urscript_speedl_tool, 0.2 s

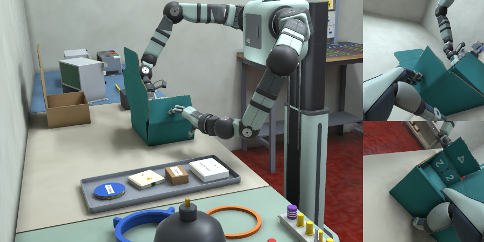R -135 521 1726, 0 100 0, 28 0 -96, 18, tips 13 24 104, 17 55 105, 4 54 105, -10 55 102. L -24 453 1447, -55 59 60, 50 80 -34, 81, tips 13 10 103, 18 -88 104, 3 -90 106, -11 -90 102. Base. Camera 537, -2 29 96, 100 5 0

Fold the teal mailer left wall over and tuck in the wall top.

speedl(in_tool([0.000, 0.000, 0.000, 0.00, 0.00, 0.00]), a=5) # right
rq_move(196) # right
set_thumb([0.000, 0.000, 0.000]) # right
set_index([0.000, 0.000, 0.000]) # right
set_middle([0.000, 0.000, 0.000]) # right
set_ring([0.000, 0.000, 0.000]) # right
speedl(in_tool([0.031, -0.085, 0.121, 0.02, 0.19, 0.35]), a=5) # left
rq_move(0) # left
set_thumb([0.000, 0.000, 0.000]) # left
set_index([0.000, 0.006, 0.000]) # left
set_middle([0.000, 0.005, -0.002]) # left
set_ring([0.000, 0.000, 0.000]) # left
set_base([0.000, 0.000, 0.00])
